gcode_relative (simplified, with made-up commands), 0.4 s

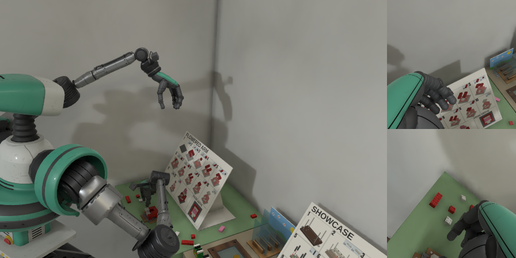R 434 -122 66, 4 10 -99, 50 86 10, 14, tips 15 27 124, 15 67 125, 7 43 71, -10 40 63, -21 39 57. L 510 -197 499, -27 -22 -94, -82 57 10, 45, tips 15 -17 124, 21 -77 125, 4 -77 125, -13 -77 122, -28 -80 109. Base. Camera -427 -862 878, 79 47 -38, 52 -85 3

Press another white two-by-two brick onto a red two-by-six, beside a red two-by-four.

T1 G91 G1 X3.4 Y4.3 Z2.7 A2.3 B-1.5 C0.0 S13.7
T1 M100 (middle) -0.6 0.3 2.3
T1 M100 (ring) 0.1 -0.4 2.2
T1 M100 (little) 0.0 -0.2 1.4
T2 G91 G1 X0.0 Y0.0 Z0.0 A0.0 B0.0 C0.0 S45.1
